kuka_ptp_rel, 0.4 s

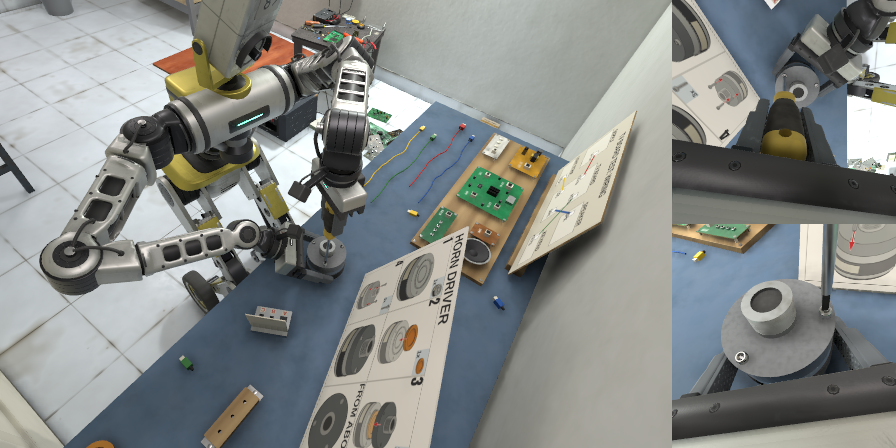R joints 84 56 -101 129 -150 31 56, 439 -52 805, 56 66 -50, 76 -65 -1, 92. L joints 128 -14 -116 44 -40 96 124, 466 -81 995, -1 0 -100, -95 30 1, 33. Torso joints 238. Base. Camera 749 -440 1538, -39 51 -77, 71 69 10

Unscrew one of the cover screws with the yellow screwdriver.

R: PTP_REL {A1 -0.41, A2 -0.02, A3 0.03, A4 -0.12, A5 -0.46, A6 -0.10, A7 0.12}
R: GRIP(88.2)
L: PTP_REL {A1 -2.51, A2 0.54, A3 5.77, A4 -0.15, A5 -6.03, A6 1.70, A7 -49.09}
L: GRIP(17.6)
SET_torso({t1 1.9})
